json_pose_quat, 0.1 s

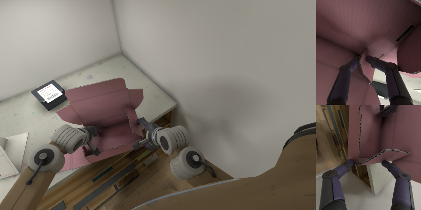R 381 -116 79, 64 20 -74, 76 -6 64, 68, tips 0 -43 146, 0 41 147. L 494 66 31, 48 -16 -86, -23 92 -30, 0, tips 0 1 141, 0 -11 148. Base. Head -27 52. Camera 79 -35 654, 55 -28 -79, -46 -89 0
{"right": {"position": [0.381, -0.116, 0.079], "rotation": [0.169, 0.654, 0.666, 0.317], "gripper": 0.068, "thumb": [0.000, -0.043, 0.146], "index": [0.000, 0.041, 0.147]}, "left": {"position": [0.494, 0.066, 0.031], "rotation": [0.234, -0.150, 0.953, -0.123], "gripper": 0.000, "thumb": [0.000, 0.001, 0.141], "index": [0.000, -0.011, 0.148]}, "base": [0.000, 0.000, 0.000], "head": [-0.474, 0.905]}

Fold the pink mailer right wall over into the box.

{"right": {"position": [0.394, -0.120, 0.078], "rotation": [0.174, 0.626, 0.694, 0.311], "gripper": 0.064, "thumb": [0.000, -0.040, 0.146], "index": [0.000, 0.041, 0.146]}, "left": {"position": [0.491, 0.065, 0.024], "rotation": [0.229, -0.145, 0.955, -0.121], "thumb": [0.000, -0.016, 0.132], "index": [0.000, 0.030, 0.119]}}
